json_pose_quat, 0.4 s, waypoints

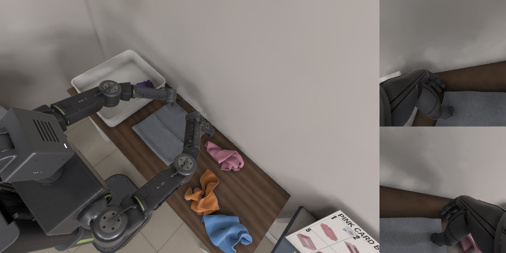R 682 -129 813, -3 2 -100, 76 -65 -4, 42, tips 12 12 104, 18 67 105, 3 66 105, -11 65 102, -23 67 92. L 687 148 813, -3 -3 -100, -77 -64 4, 41, tips 12 -13 104, 18 -67 105, 4 -66 105, -11 -65 102, -24 -67 91. Base. Camera 179 -315 1828, 40 23 -89, 69 -71 13
{"right": {"position": [0.682, -0.129, 0.813], "rotation": [0.017, -0.908, -0.418, 0.008], "gripper": 0.042, "thumb": [0.012, 0.012, 0.104], "index": [0.018, 0.067, 0.105], "middle": [0.003, 0.066, 0.105], "ring": [-0.011, 0.065, 0.102], "little": [-0.023, 0.067, 0.092]}, "left": {"position": [0.687, 0.148, 0.813], "rotation": [0.020, 0.905, -0.426, -0.009], "gripper": 0.041, "thumb": [0.012, -0.013, 0.104], "index": [0.018, -0.067, 0.105], "middle": [0.004, -0.066, 0.105], "ring": [-0.011, -0.065, 0.102], "little": [-0.024, -0.067, 0.091]}, "base": [0.000, 0.000, 0.000]}

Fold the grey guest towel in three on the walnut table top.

{"right": {"position": [0.679, -0.126, 0.811], "rotation": [0.018, -0.908, -0.418, 0.009], "gripper": 0.019, "thumb": [0.014, 0.029, 0.101], "index": [0.018, 0.056, 0.104], "middle": [0.003, 0.061, 0.104], "ring": [-0.011, 0.059, 0.102], "little": [-0.023, 0.061, 0.092]}, "left": {"position": [0.685, 0.146, 0.811], "rotation": [0.021, 0.905, -0.425, -0.010], "gripper": 0.018, "thumb": [0.013, -0.030, 0.102], "index": [0.018, -0.056, 0.104], "middle": [0.004, -0.060, 0.104], "ring": [-0.011, -0.059, 0.102], "little": [-0.023, -0.061, 0.091]}}
